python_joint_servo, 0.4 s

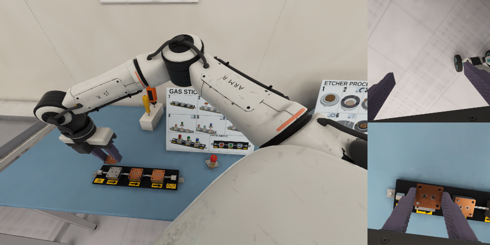R joints 105 5 -113 76 -77 76 -68, 516 -21 957, 10 -10 -99, -71 -70 0, 47. L joints 11 129 -2 91 129 -98 0, 329 501 1210, 0 0 -100, 0 -100 0, 128. Torso joints 394. Base. Head -41 41. Camera 133 -56 1371, 56 -50 -66, -66 -75 0
right.servo_j([1.837, 0.086, -1.976, 1.331, -1.344, 1.333, -1.178])
right.gripper.move(0.047)
left.servo_j([0.185, 2.247, -0.033, 1.589, 2.246, -1.718, -0.007])
left.gripper.move(0.128)
torso.move(0.394)
base.move(0.000, 0.000, 0.000)
head.move(-0.721, 0.722)

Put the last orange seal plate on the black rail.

right.servo_j([1.792, 0.041, -1.997, 1.354, -1.381, 1.287, -1.109])
right.gripper.move(0.042)
head.move(-0.720, 0.721)
